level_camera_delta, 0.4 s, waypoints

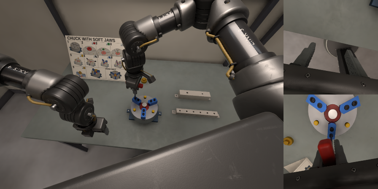R -31 492 366, 0 100 1, -32 0 -95, 17. L -199 538 162, 0 100 0, 100 0 -9, 69. Base. Head -17 56. Camera 1510, 0 82 57, 100 0 0

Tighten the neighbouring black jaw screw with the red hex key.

R499500498499526500483 L500500500 B500500500
